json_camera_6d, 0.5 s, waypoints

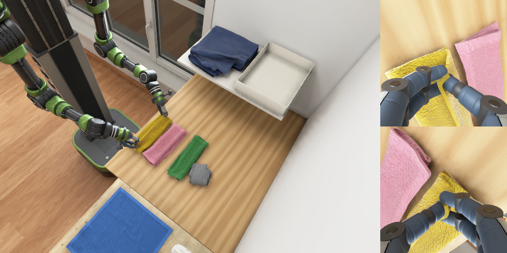R -297 97 1299, 37 48 79, -93 24 29, 0, tips 0 -3 143, 12 4 147, -12 2 145. L -147 -69 1410, 24 76 61, 43 48 -76, 0, tips 0 5 146, 12 -5 146, -12 -6 147. Base. Camera 1241, 5 -52 -85
{"right": {"position": [-0.297, 0.097, 1.299], "rotation": [0.056, 0.841, -0.538, -0.927, 0.244, 0.286], "gripper": 0.000, "thumb": [0.000, -0.003, 0.143], "index": [0.012, 0.004, 0.147], "middle": [-0.012, 0.002, 0.145]}, "left": {"position": [-0.147, -0.069, 1.410], "rotation": [0.869, -0.444, 0.218, 0.435, 0.476, -0.765], "gripper": 0.000, "thumb": [0.000, 0.005, 0.146], "index": [0.012, -0.005, 0.146], "middle": [-0.012, -0.006, 0.147]}, "base": [0.000, 0.000, 0.000]}

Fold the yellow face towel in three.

{"right": {"position": [-0.322, 0.094, 1.326], "rotation": [-0.012, 0.848, -0.530, -0.822, 0.294, 0.488], "gripper": 0.000, "thumb": [0.000, 0.023, 0.126], "index": [0.012, -0.022, 0.132], "middle": [-0.012, -0.019, 0.133]}, "left": {"position": [-0.169, -0.073, 1.435], "rotation": [0.865, -0.416, 0.282, 0.416, 0.279, -0.865], "gripper": 0.000, "thumb": [0.000, -0.026, 0.125], "index": [0.012, 0.019, 0.132], "middle": [-0.012, 0.019, 0.132]}, "base": [0.000, 0.000, 0.000]}
